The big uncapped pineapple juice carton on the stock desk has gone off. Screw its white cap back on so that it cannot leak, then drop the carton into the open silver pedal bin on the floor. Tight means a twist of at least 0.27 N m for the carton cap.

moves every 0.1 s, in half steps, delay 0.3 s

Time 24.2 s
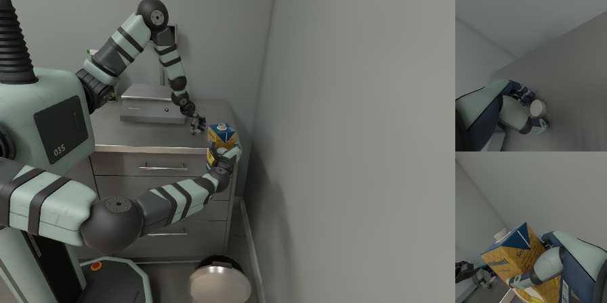C530 R506599430457508590590499543066t512498605i516577605m503577605r489577602e461580322 L477619498500600501443501418048t513491604i518430605m503431605r489430602e444507458

L498500499t500497500i500503500m499501500r500503500e462526571
L498496499t500493500i500506500m499505500r500506500e476516539
L500492497t500490500i500509500m500509500r500509500e490502510
L499490494t500489500i500511500m500511500r500511500e498498499
Lt500489500i500511500m500512500r500511500e501498498
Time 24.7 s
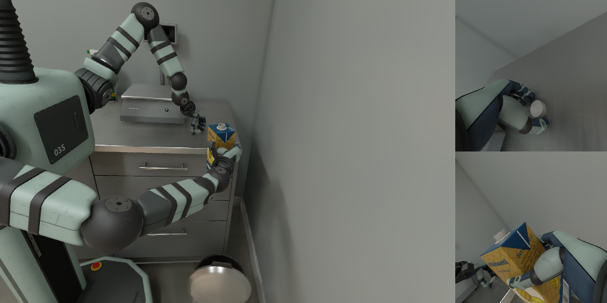C530 R506599430457508590590499543066t512498605i517577606m503577605r489577602e461580322 L477620498500600501443500418047t513491604i518432605m504431605r489431602e432510479

Lt500491500i500505500m500507500r500506500
Lt500503500i500499500m500505500r500505500
Lt500497499i500503499m500500499r500504500
Lt500495498i500505499
Li500504500
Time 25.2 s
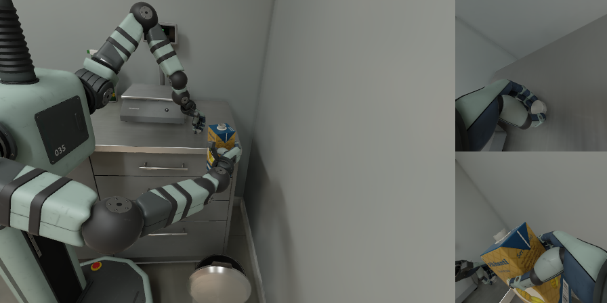C530 R506599430457508590590499543066t511498605i517577606m503577605r489577602e461580322 L478618498500600500443500418024t513480605i518443606m503444606r489445602e430510480

Li500504499m500501500r500502500
Lm500502500
L498490499t501495500
L500468497500494500500
L500444490500488500500
